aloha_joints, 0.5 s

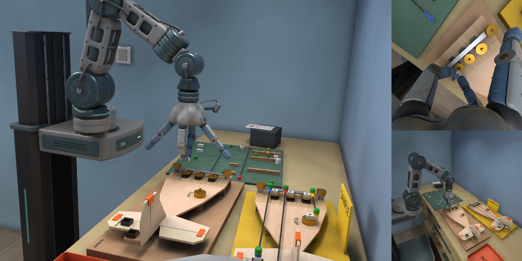R joints 60 -65 8 124 0 48 90, 450 -115 915, 0 0 -100, 9 -100 0, 11, tips 0 -14 158, 121 0 141, 0 15 158, -120 0 142. Torso joints 576. Base. Camera 848 -1126 1254, -34 91 -24, 93 35 4
[1.050, -1.138, 0.140, 2.169, -0.007, 0.834, 1.576, 0.07, 0.000, -0.014, 0.158, 0.121, 0.000, 0.141, 0.000, 0.015, 0.158, -0.120, 0.000, 0.142, 0.576, 0.000, 0.000, 0.000]

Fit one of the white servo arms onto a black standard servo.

[1.051, -1.127, 0.179, 2.186, 0.000, 0.774, 1.577, 0.00, 0.000, -0.013, 0.157, 0.121, 0.000, 0.141, 0.000, 0.012, 0.156, -0.120, 0.000, 0.141, 0.576, 0.000, 0.000, 0.000]
